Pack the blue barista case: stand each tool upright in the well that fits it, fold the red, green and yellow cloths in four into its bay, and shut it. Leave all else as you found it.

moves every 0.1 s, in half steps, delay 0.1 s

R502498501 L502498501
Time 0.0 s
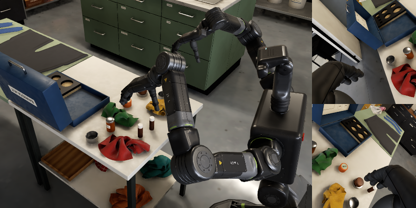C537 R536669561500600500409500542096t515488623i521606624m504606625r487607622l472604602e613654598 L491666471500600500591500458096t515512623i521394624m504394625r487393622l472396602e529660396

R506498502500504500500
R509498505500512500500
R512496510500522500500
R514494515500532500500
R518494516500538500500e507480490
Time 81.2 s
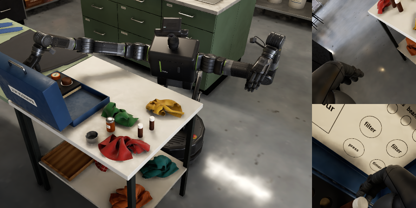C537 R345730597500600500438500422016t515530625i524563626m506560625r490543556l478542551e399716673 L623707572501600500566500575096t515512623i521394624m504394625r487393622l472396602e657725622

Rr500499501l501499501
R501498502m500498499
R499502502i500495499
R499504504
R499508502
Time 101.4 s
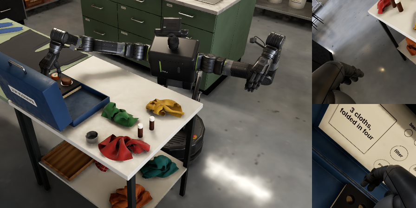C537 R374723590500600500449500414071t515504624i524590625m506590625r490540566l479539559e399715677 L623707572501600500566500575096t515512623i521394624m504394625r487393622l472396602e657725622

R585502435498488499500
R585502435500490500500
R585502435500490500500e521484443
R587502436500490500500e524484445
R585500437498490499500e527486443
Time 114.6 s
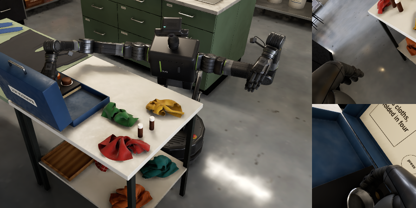C537 R366744603500600494494494400059t515511624i524586626m506585625r490542557l478541551e396728694 L623707572501600500566500575096t515512623i521394624m504394625r487393622l472396602e657725622

Rr500499504l500499503
Rt501495501l501499505
Rr500498503l500499504
Rr500498503l501499504
R499502502r500499503l500500502
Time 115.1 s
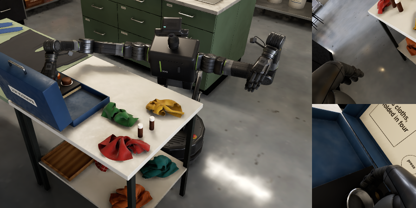C537 R366744603500600494494494400065t515506625i524587626m506587625r490540563l478539558e396728694 L623707572500600500566500575096t515512623i521394624m504394625r487393622l472396602e657725622

hold
Rr500501501
R499492502t501499499r500501501
R499474502
R504456501t500501500
R513448500t499503500
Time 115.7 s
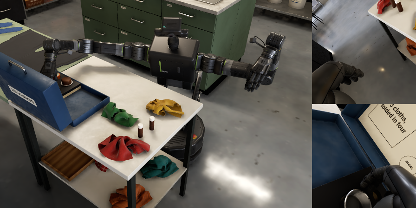C537 R366742603500600494494494400067t516504624i524587626m506587625r490540565l478539559e396727694 L623707572501600500566500575096t515512623i521394624m504394625r487393622l472396602e657725622

R524448497
R534448489
R532458491
R518476495
hold
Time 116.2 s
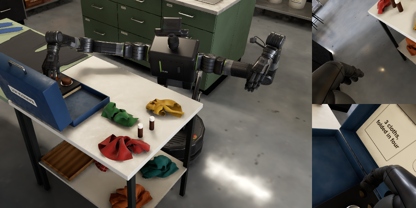C537 R372730601499600494494494400064t515507624i524587626m506587625r490540565l478539559e396724689 L623707572501600500566500575096t515512623i521394624m504394625r487393622l472396602e657725622

hold
hold
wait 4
R518494495502500501500t500505500i500495500m500494500
R538488484i500490500m500490500
R565480471504498501500t500505500i500495500m500495500e500484477
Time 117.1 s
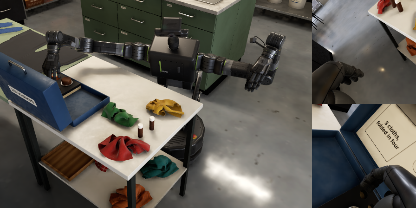C537 R373730601500600495494495400062t515508624i524585626m506585625r490540565l478539559e396724689 L623707572501600500566500575096t515512623i521394624m504394625r487393622l472396602e657725622

R579476465506498500500t500504500i500495500m500495500e505478470
R591472460506498500500t500504500
R591474460504498499500t500504500
R596482457502496499500i500498500m500498500
R601492454t501509499i499495499m500495499r500500498l501500498
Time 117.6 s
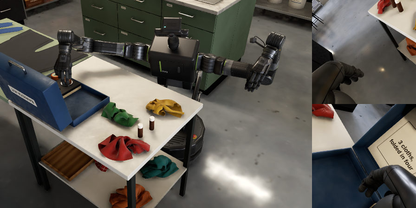C537 R393724592499600499495499400046t515515624i524577626m506576625r490540565l478539559e397719681 L623707572501600500566500575096t515512623i521394624m504394625r487393622l472396602e657725622

R604498451500496500500t500501500i500499500m500499500r500500501l501500500e511484453
R603498453500496500500i500501500m500502500l500500501e514480450
R606496452500496500500e518480445
R604498451500496500500e522482440 Le500500500
R604496451498496499500i500501500
